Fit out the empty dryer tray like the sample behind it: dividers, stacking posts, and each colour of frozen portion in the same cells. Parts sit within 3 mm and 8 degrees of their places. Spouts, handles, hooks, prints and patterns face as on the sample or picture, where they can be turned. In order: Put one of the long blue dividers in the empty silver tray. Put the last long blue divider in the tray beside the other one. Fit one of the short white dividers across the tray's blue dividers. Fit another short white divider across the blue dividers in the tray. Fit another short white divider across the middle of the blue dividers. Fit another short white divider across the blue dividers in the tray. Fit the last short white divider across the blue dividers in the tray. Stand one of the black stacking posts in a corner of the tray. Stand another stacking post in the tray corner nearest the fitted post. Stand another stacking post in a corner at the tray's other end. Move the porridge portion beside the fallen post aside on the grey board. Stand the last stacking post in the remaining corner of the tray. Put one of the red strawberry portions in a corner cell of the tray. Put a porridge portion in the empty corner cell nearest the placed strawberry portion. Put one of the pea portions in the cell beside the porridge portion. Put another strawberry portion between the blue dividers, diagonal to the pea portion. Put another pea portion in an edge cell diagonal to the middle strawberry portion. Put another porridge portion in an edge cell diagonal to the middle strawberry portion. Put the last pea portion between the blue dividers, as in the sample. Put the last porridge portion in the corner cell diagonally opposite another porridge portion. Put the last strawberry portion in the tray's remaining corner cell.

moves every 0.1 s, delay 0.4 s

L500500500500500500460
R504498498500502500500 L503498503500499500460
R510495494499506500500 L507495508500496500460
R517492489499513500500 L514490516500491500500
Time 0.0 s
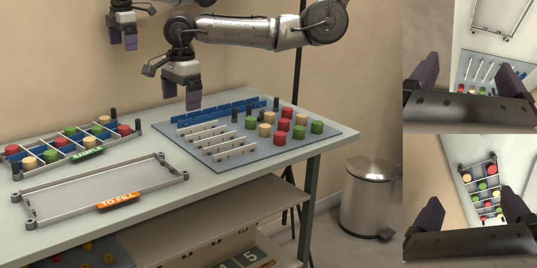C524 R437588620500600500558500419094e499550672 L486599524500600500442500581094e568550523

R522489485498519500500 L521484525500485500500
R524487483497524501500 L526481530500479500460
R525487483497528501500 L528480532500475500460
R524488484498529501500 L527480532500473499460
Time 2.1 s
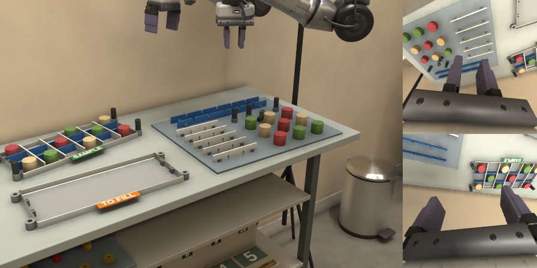C524 R469570597488599495448490415094e539555639 L520574563500600500400500494026e597555566

B503500455
B503500448
B503500441
B504501435
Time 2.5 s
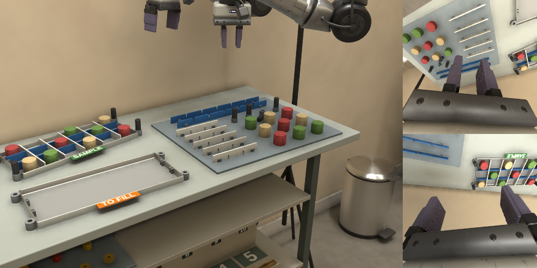C524 R469570602488599496444490418094e541555640 L518574565500600500400500499026e595555564

B505501430
B505501425
B504502422
B504502421
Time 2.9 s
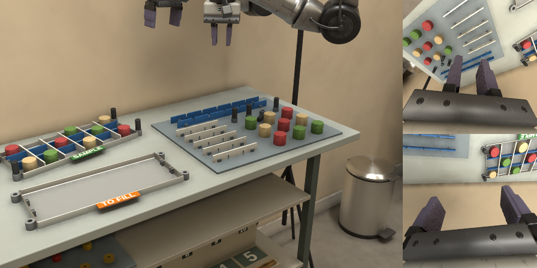C524 R468570616488599497432490427094e545555643 L511574572500600500401500514026e587555560

B505502420
B505502420
B505502421
B504503423
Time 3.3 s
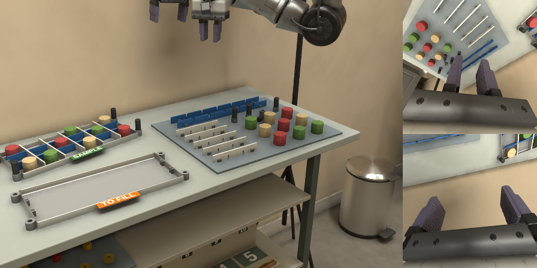C524 R473570638488599501416490447094e556555645 L503574585500600500408500539026e572555553

B503503426
B503503430
B503503436
B503503442
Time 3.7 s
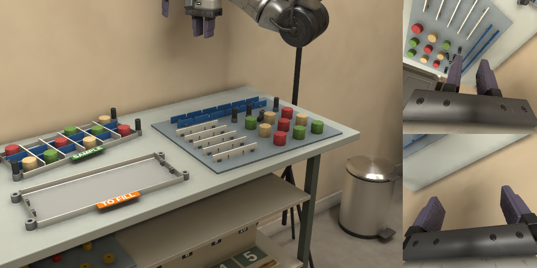C524 R483570658488599504406490469094e564555643 L499574598500600500420500560026e558555551

B502502448
B501502456
B501502465
B501501474
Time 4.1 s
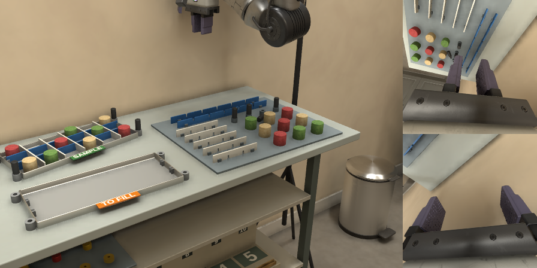C524 R495570671489599506401490489094e571555641 L499574610500600500434500575026e547555551

B500500482
R501500500 B500500491
hold
hold
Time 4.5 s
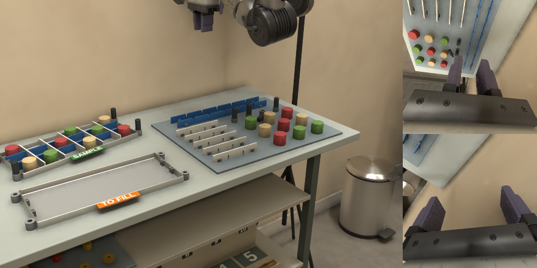C524 R504570678490599507401490502094e575555638 L500574616500600500444500583026e541555552

hold
hold
hold
R500502500 L500502500
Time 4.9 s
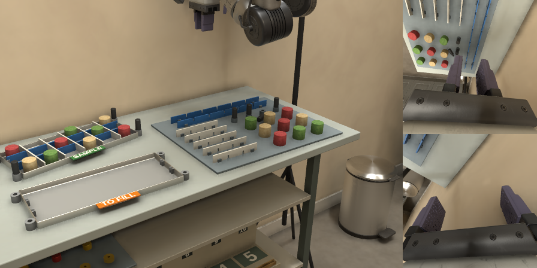C524 R506570679490599508401490504094e576555638 L500574618500600500446500584026e540555552

R500506500e500506500 L500506500e500506500
R500511500e500512500 L500511500e500512500
R500516500e499518500 L500516500e500518501
R500520500e500520500 L500520500e500520500
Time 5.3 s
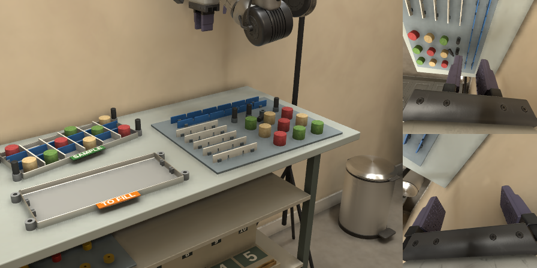C524 R506570679490599508401490504094e576555638 L500574618500600500446500584026e540555552

R500524500e501521499 L500524500e500521499
R500525500e502520499 L500525500e501520498
R500522500e501520500 L500522500e501520499
R500520500e500520500 L500520500e500520500
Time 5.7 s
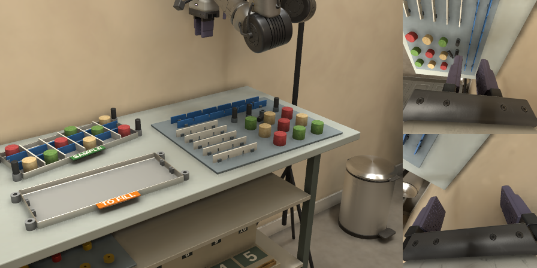C524 R506576679490599508401490504094e576560638 L500580618500600500446500584026e540560552

R500520500e500520500 L500520500e500520500
R500521500e500520500 L500521500e500520500
R500520500e500520500 L500520500e500520500
R500519500e500520500 L500520500e500520500
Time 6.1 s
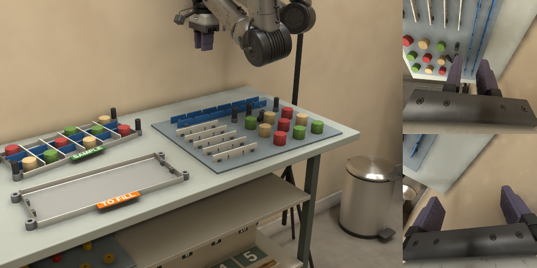C524 R506587679490599508401490504094e577569638 L500590618500600500446500584026e541569552

R500519500e500520500 L500519500e500520500
R500520500e500520500 L500520500e500520500
R500519500e500520500 L500519500e500520500
R500519500e500520500 L500519500e500520500
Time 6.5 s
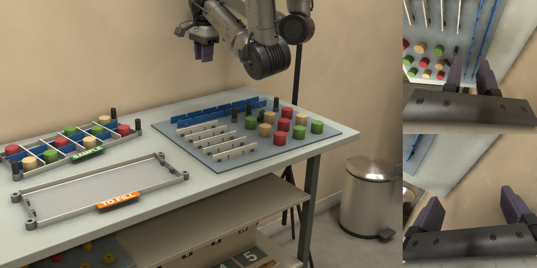C524 R506596679490599508401490504094e577578638 L500599618500600500446500584026e541578551

R500520500e500520500 L500519500e500520500
R500520500e500520500 L500520500e500520500
R500519500e500520500 L500519500e500520500
R500519500e500520500 L500519500e500520500
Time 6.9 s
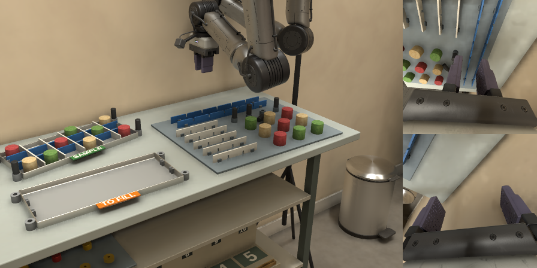C524 R506604679490599508401490504094e577586638 L500608618500600500446500584026e541587551

R500520500e500520500 L500520500e500520500
R500520500e500521500 L500520500e500521500
R500519500e499521500 L500519500e500521501
R500516500e498521501 L500516500e499521502
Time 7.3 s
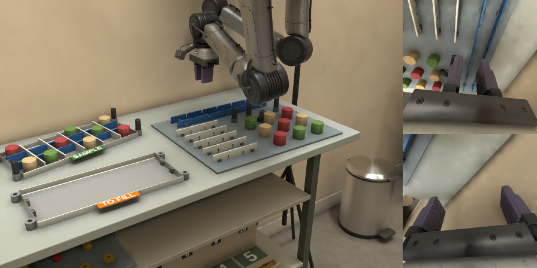C524 R506613679490599508401490504094e577595638 L500617618500600500446500584026e541595551

R500511500e498517501 L500511500e499517502
R500505500e499508501 L500505500e499508501
hold
hold
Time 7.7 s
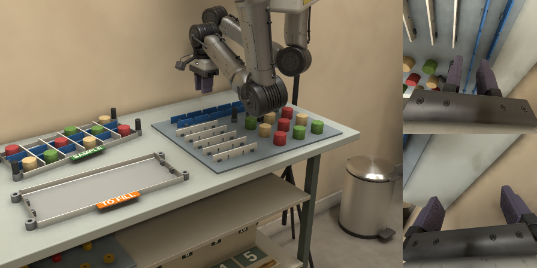C524 R506622679490599508401490504094e577604638 L500625618500600500446500584026e541604552

hold
R500501500
hold
B498497500
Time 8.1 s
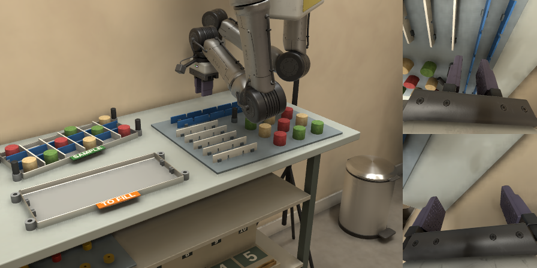C524 R506623679490599508401490504094e576609638 L500627618500600500446500584026e540609552

B495492500
B494489500
hold
hold
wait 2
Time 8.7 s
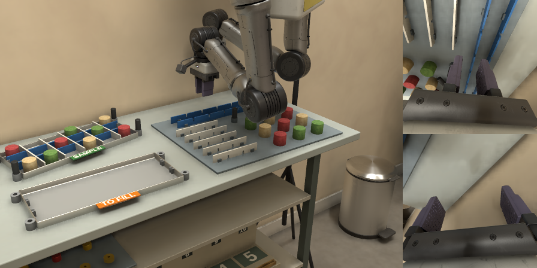C524 R507624680490599508401490504094e577609639 L501627618500600500446500584026e542609553

hold
hold
hold
hold
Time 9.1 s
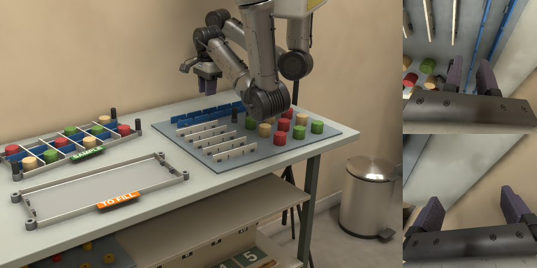C524 R508624681490599508401490504094e579609640 L503627619500600500446500584026e543609554

hold
B501502500
B504507500
B506511500
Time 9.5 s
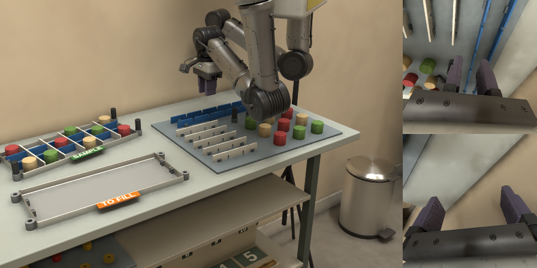C524 R509624681490599508401490504094e579609640 L503627620500600500446500584026e543609554

B505508500
hold
hold
hold
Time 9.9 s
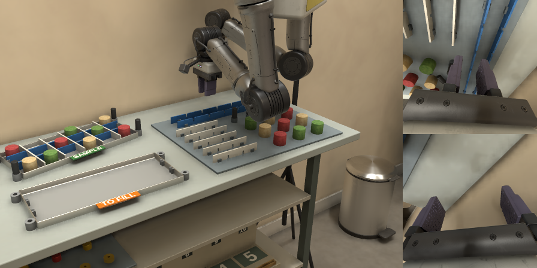C524 R508624681490599508401490504094e578609639 L502627619500600500446500584026e542609553

hold
hold
hold
hold
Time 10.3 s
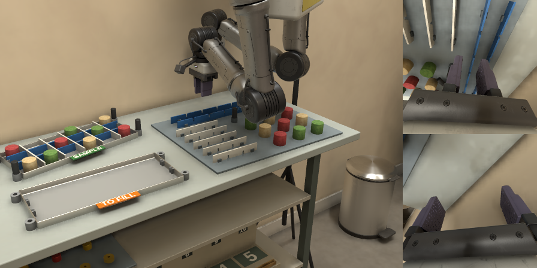C524 R506624679490599508401490504094e576609638 L500627618500600500446500584026e540609552

hold
R507501496500498500500
R517503492500495499500
R531505486500489497500
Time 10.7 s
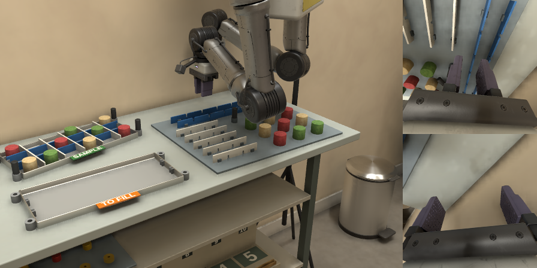C524 R506624679490599508401490504094e576609638 L500627618500600500446500584026e540609552

R542506481500484496500
R550508478500479495500
R554509476500474494500e568482507
R553508476501472494500e567477513
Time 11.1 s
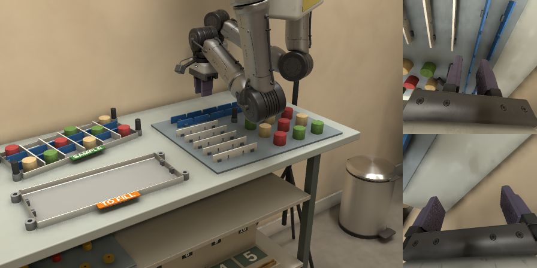C524 R509624677490599507400490500094e580608637 L500627618500600500446500584026e540609552

R550508478501472494500e562473516 L500500501
R547508479502472494500e556471519 L501502504
R545507481503472494500e551469522 L503505507
R545506483503472494500 L504505509
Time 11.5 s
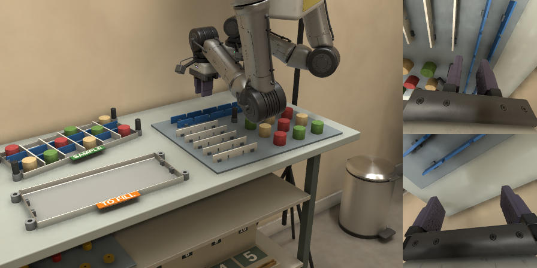C524 R529627668496600506405498470094e605603637 L500627618500600500446500584026e540609552

R545505485504472495500 L505506510
R545503489504472496500 L506509515
R546501492504472496500 L509512520
R546499497505472497500e530456542 L510513523
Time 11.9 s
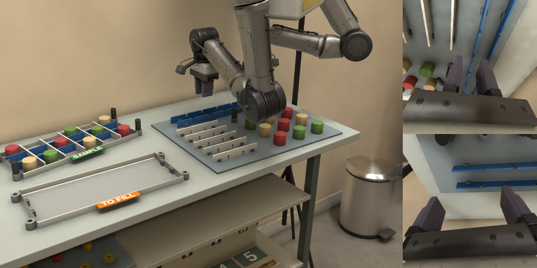C524 R550631658502600509426507433094e631590645 L501628619500600500446500584026e540609553

R547497500506472497500e520457561 L510513522
R549494505506472498500e507457577 L510513522
R550492509506472499500e495459582 L509513523e494499511
R553491511506473499500e482463579 L509514523e486501509
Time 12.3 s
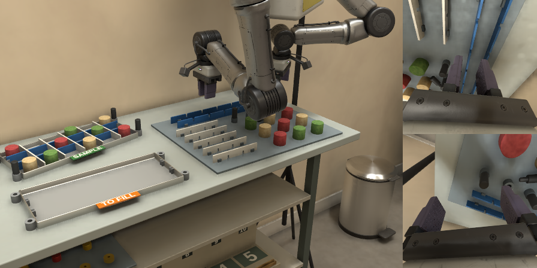C524 R573632653503598517467517407094e652568663 L504633627500600500446500584026e542608558

R555491511506474500500e475469570 L508513521e484501508
R554491511505477500500e474476554 L507510516e487501507
R548492510504481500500e478484537 L506507511e490501505
R535494507502488500500e484492523 L504505508e491500504
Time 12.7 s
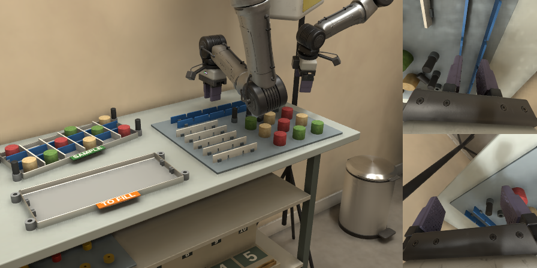C524 R595629655496596527509527404094e651550697 L509639637500600500446500584026e540608564

R522496504501493500500e490497513 L503504507e492500504
R510498503e495499506 L500503506e496500503
Le499501501
hold
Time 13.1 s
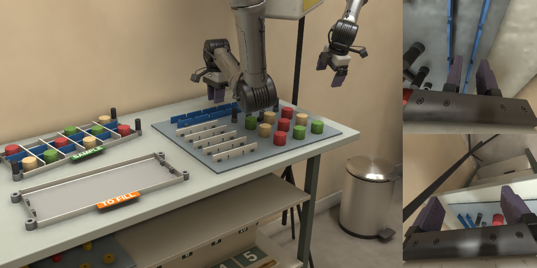C524 R615625658487594531537533413094e643543713 L511643643499600500446500584026e536608566

R494501504
R495500503 B500500500
hold
hold
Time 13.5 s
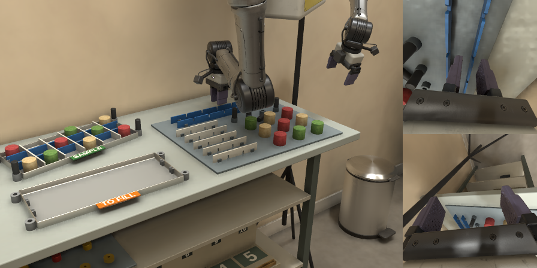C524 R622624658485594530542534416094e640542716 L514644644500600500446500584026e534608567

hold
hold
R498499496502499501500e503506494
R501498488505499502500e507514486
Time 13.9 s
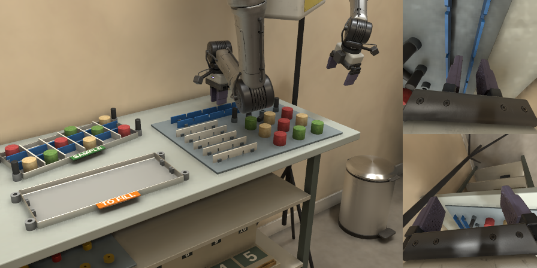C524 R622624658485594530542534416094e641542716 L513644644500600500446500584026e534608567

R496500503500500500500
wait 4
R497500501
R499500499
R501501497
R502500496
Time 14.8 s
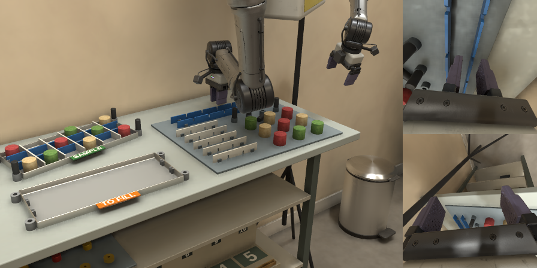C524 R622624658485594530542534416094e641542715 L513644644500600500446500584026e534608567

L498500501
hold
hold
hold
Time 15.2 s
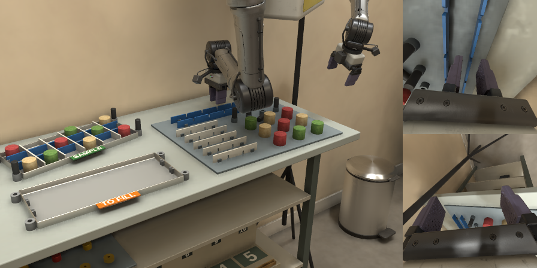C524 R623624656485594530542534416094e642543714 L512644645500600500446500584026e534608567

R503499493502501500500e503507493
R508498484505502500500e508515483
R513496473510505501500e514525468
R516495467515507502500e520527453
R517494465517508502500e523522444
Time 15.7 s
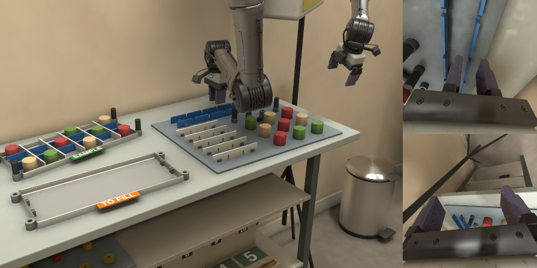C524 R623624656485594531542534416094e642543714 L512644645500600500446500584026e534608567

R518494465518509501500
R518493465518509501500
R517493465516508502500e517504441
R514495472511505501500
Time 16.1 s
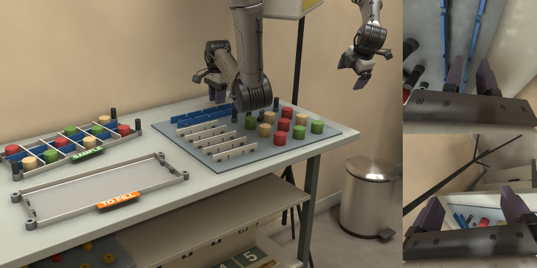C524 R630622642487585551533552421094e650554694 L512644645500600500446500584026e534608567

R510497480507503500500
R505498491
R501500497
hold
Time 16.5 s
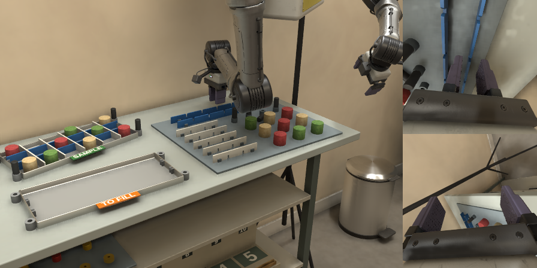C524 R636619629492572569524569431094e656557674 L512644645500600500446500584026e534608567

hold
hold
hold
R500500501
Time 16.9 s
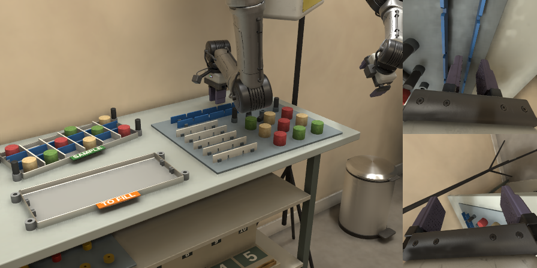C524 R638619625493569572523571434094e658557666 L512644645500600500446500584026e534608567

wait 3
L500508500500500500488
L499517500
L500521499
L500519499
L500511500
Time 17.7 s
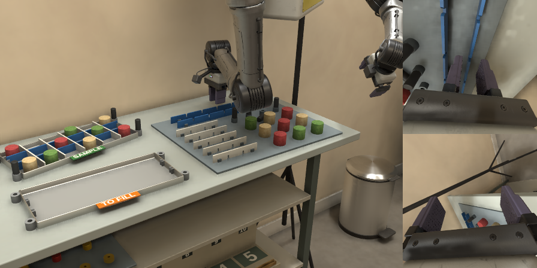C524 R638618625493569572523571433094e657557667 L512645645500600500446500584026e534608567

L500504500
hold
hold
hold
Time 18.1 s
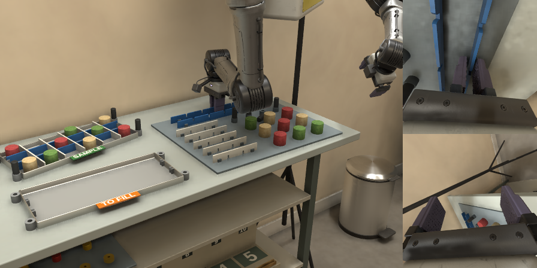C524 R638618625493569572523571433094e657557667 L512653645500600500446500584014e534608566

hold
L500500500500500500486
hold
hold
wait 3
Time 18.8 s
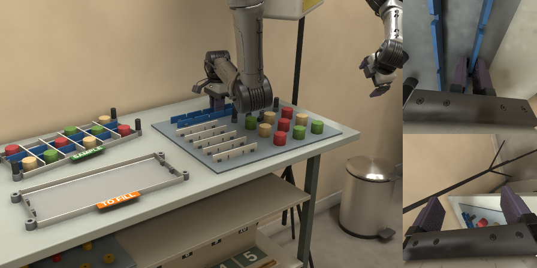C524 R638619625493569572523571433094e657557667 L512653645500600500446500584014e534608566

L500495500
L500487500
L497477496
L492467487e496502493
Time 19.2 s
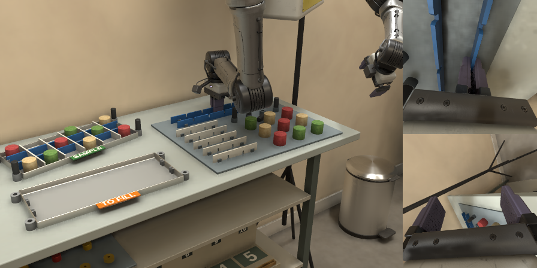C524 R638619625493569572523571433094e657557667 L512653645500600500446500584004e534608566

L483466474e492503484
L474475461e489504473
L469485452e487504464
L467493448e486503460
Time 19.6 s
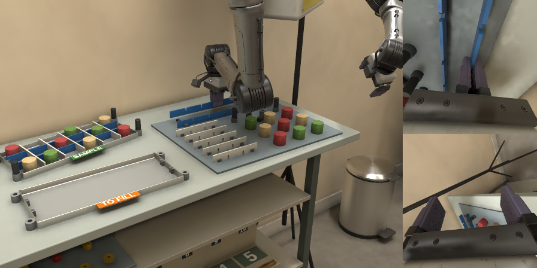C524 R638618625493569572523571434094e657557667 L511645644500600500446500584004e534608566

L467498448e486501458
L467500449e486499458
R500500500 L467500449e487496459
L467500448e487494459
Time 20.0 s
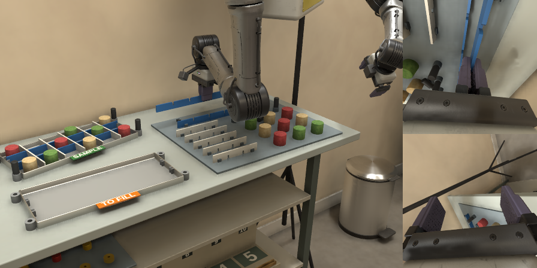C524 R638619625493569572523571433094e657557667 L500635626500600501446499584004e530610555

L467500448e488492459
L467500449e488490460
R500500500 L467500449500499500500e488487461
L466500449
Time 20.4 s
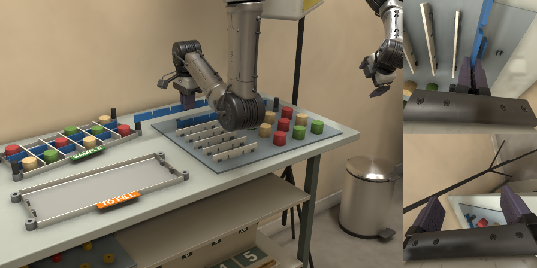C524 R638618625493569572523571433094e657557667 L485635604500600500446500584004e524610536

L467501448
L467501448
L468500449
L467499450
